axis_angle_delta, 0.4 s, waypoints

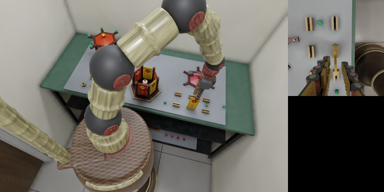R 225 -501 181, 0 1 -100, -92 40 1, 22. Base. Camera -259 -82 1039, 52 -11 -84, -19 -98 2

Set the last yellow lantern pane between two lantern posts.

position: 0.1 0.1 -4.1; rotation: -0.66 -0.06 -0.75 0.7; gripper: 1.3
base: 0.0 0.0 0.0
